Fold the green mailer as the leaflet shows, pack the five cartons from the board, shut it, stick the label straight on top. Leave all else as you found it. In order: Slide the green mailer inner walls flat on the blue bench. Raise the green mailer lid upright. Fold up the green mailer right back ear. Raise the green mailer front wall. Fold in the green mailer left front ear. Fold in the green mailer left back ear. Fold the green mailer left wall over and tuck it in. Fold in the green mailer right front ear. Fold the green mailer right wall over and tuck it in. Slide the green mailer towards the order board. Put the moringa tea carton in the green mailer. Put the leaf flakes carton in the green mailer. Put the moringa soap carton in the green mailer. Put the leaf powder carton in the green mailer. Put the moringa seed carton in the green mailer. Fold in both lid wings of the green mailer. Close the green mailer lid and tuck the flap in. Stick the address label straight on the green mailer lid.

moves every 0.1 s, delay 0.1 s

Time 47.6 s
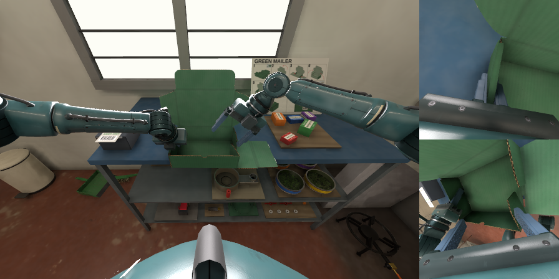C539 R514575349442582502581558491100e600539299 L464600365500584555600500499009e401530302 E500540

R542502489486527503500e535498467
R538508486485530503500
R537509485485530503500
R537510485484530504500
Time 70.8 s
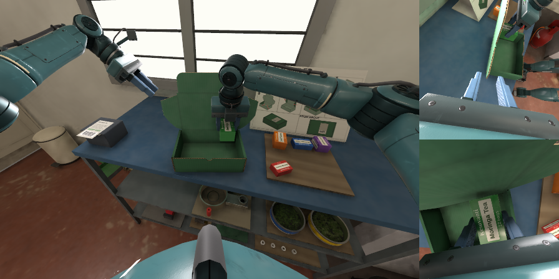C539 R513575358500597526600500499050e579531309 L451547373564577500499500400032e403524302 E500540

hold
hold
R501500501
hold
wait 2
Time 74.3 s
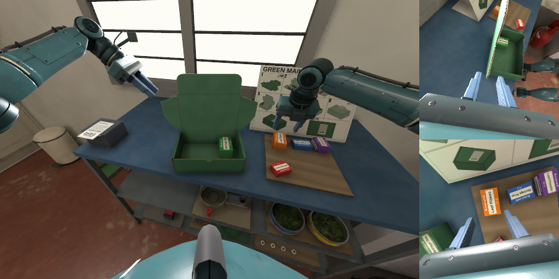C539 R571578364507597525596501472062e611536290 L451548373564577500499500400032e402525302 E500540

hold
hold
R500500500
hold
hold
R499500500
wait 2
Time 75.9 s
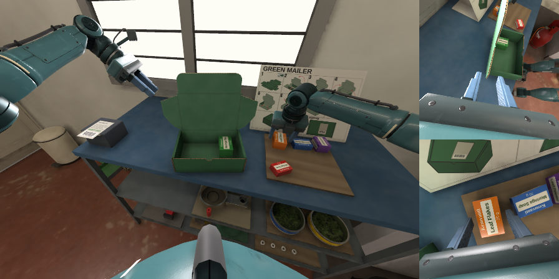C539 R572596369508597524595500468068e608542292 L451547373564576500499500400032e403524302 E500540

hold
hold
R500500500500500500467
hold
hold
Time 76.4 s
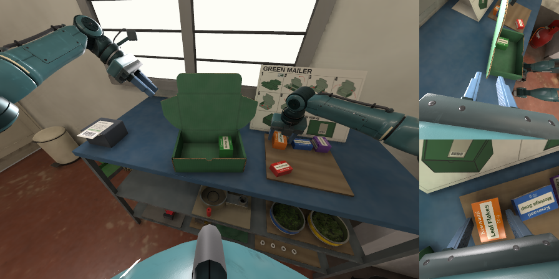C539 R572598369508597525595500468064e608543292 L451547373564576500499500400032e403524302 E500540

hold
hold
hold
R500495500
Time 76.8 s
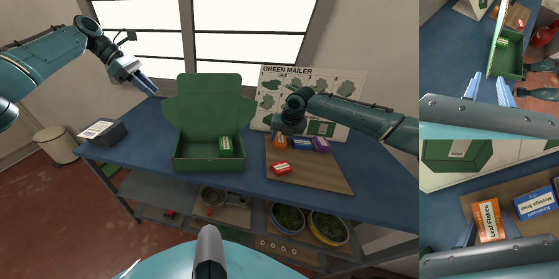C539 R572598369508597524595500468046e608543292 L451547373564576500499500400032e403524302 E500540

R500471500
R498447499
R487441491500497501500e499475501
R474453481500492500500
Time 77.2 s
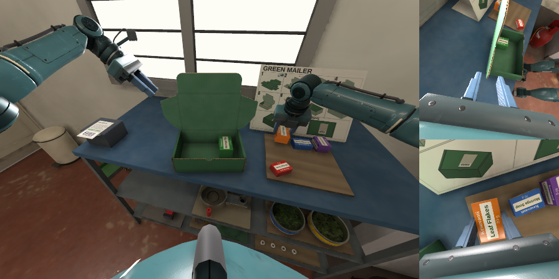C539 R572586369508597525595500468046e608539292 L451547373564576500499500400032e402524302 E500540

R460474472500488500500
R449495467499486500500
R441504472499487500500e487498511
R437505482500490500500
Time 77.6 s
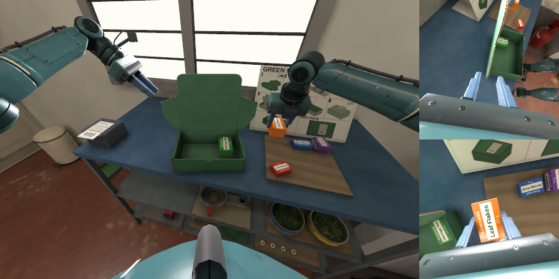C539 R555574358504596526599500484046e607534293 L451548373564576500499500400032e402525302 E500540

R433503493500493500500
R434502503
R433502508500498501500e447495527
R434501509
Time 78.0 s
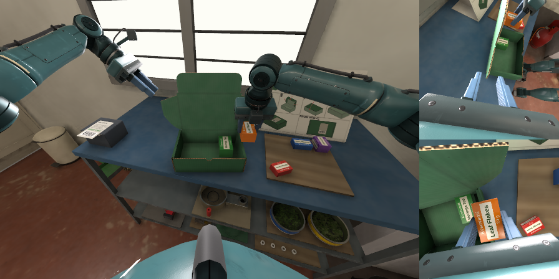C539 R527574354502597526600500495046e591532304 L451547373564576500499500400032e403524302 E500540

R433501509501498500500
R434502509
R436504508501499501500
R441505508501499501500e443501502
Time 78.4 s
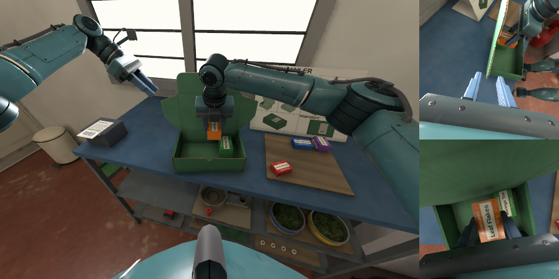C539 R498575357501597525600499497046e565531312 L451547373564576500499500400032e403524302 E500540

R465504505e465497499
R488501502e489499499
hold
hold
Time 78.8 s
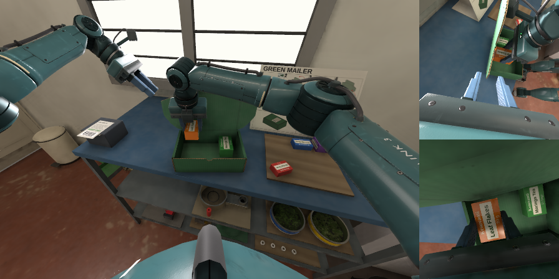C539 R481577359500597526600500498046e549531313 L451547373564576500499500400032e403524302 E500540

hold
hold
R500522500500499500500
R500542500
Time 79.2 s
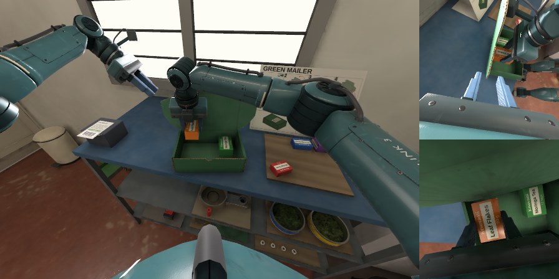C539 R481578360500596526600501498046e549531313 L451547373564576500499500400032e403524302 E500540

R500546501500499500500
R500537501
R500526504
R500517508e494505500
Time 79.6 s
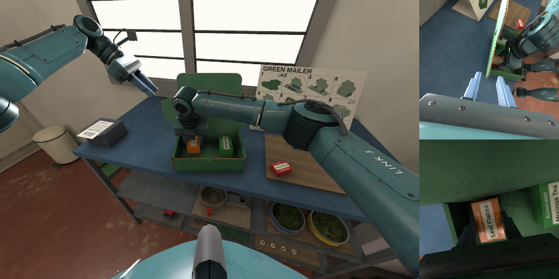C539 R481596360500597526600500499046e550541313 L451547373564576500499500400032e403524302 E500540

R500508507
hold
R500500500
hold
R500500500500500500515
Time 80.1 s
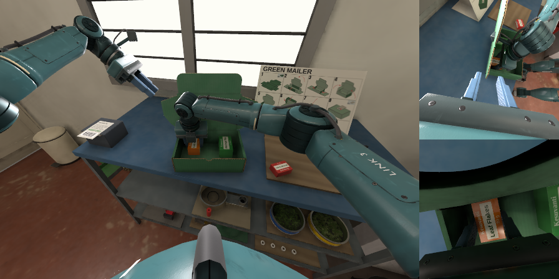C539 R481599362500597526600501499046e548543313 L451547373564576500499500400032e402525302 E500540

R500500500500500500512
hold
hold
R500499500
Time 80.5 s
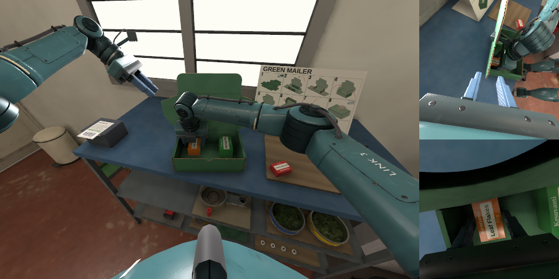C539 R481599362500597526600501499058e548543313 L451547373564576500499500400032e402525302 E500540

R500496500
R500488499
R502467497
R509448494
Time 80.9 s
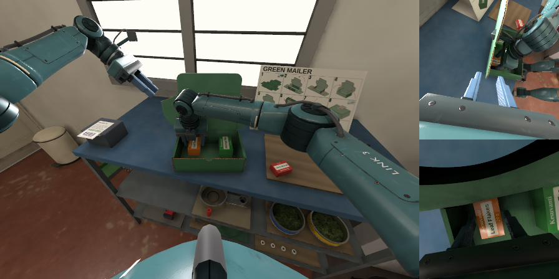C539 R481596362500597526600500499058e548542313 L451547373564576500499500400032e402525302 E500540

R530454491500498500500
R551474490499495500500e555485497
R563490492499494500500
R566498492499494500500
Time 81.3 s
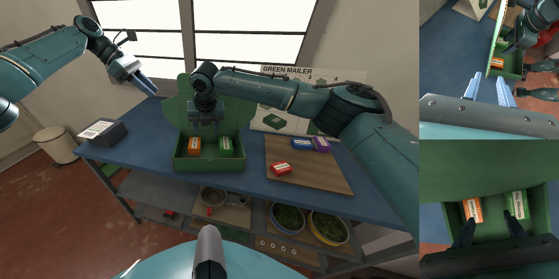C539 R497578358498596527600501504058e563532313 L451547373564576500499500400032e402524302 E500540

R568500491499494499500
R568501491499493499500
R567502492499493500500e557502470
R567502493499492500500
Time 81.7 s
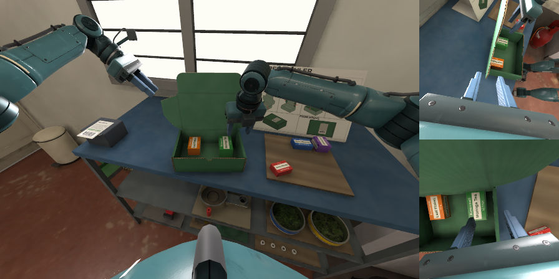C539 R527578355496596526599501514058e591534305 L451547373564576500499500400032e403524302 E500540

R567501496499485500500
R564502501499478500500
R561503507499472499500
R555503510500468499500
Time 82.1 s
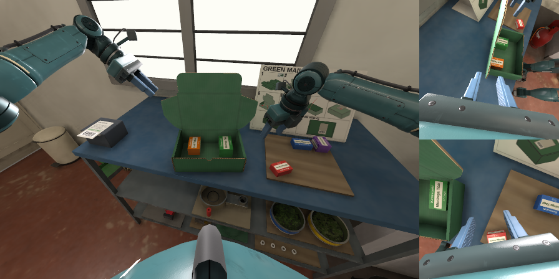C539 R555578354489596524592501539058e612536289 L451547373564576500499500400032e402524302 E500540

R554503511500466499500
R553503511500466499500
R552503512500466500500e502500498
R552502512500466500500e497498505
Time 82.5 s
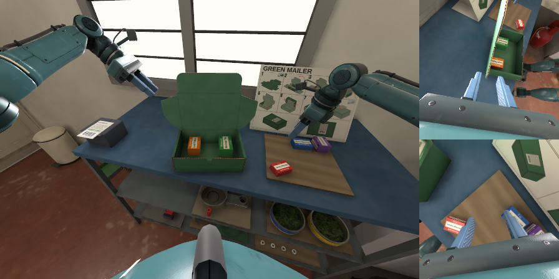C539 R579580359479596516561501579058e618539281 L451547373564576500499500400032e402525302 E500540

R551502511500466499500e491498512
R548502511500468499500e486498517 Le501500500
R529501507500480499500
R509500502
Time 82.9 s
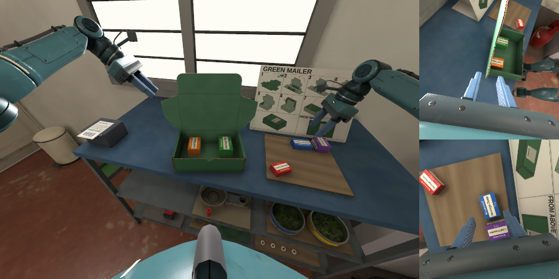C539 R600581364473596504518501598058e614538286 L451547373564577500499500400032e402524302 E500540

hold
R499500500501500499500
hold
hold
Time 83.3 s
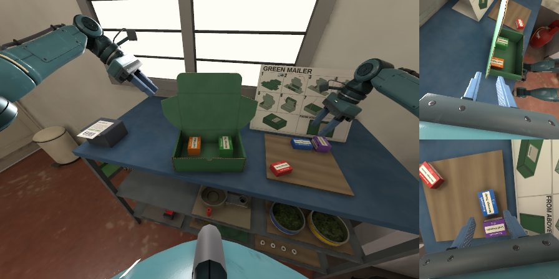C539 R601580364474596504516500599058e613538287 L451547373564576500499500400032e402524302 E500540

R495512501500498500507
R489524502500496500500
R486528503500495500500
R487526503500496500500
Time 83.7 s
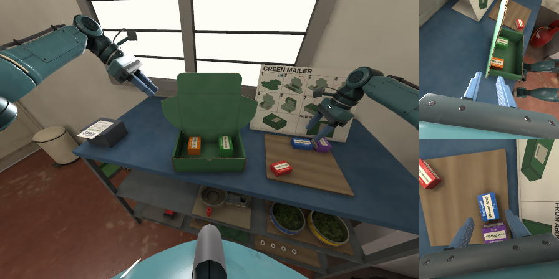C539 R598587364474596503512500599065e613540287 L451547373564576500499500400032e402524302 E500540

R491523502
R494521501500499500500
R495519500
R495518500
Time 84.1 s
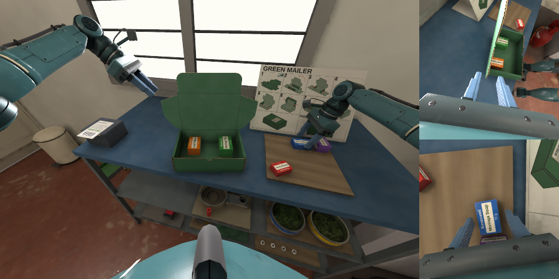C539 R594597365474596502509500600065e611544289 L451547373564576500499500400032e402524302 E500540

R497510500
R499503500
R500500500
hold
R500500500500500500467
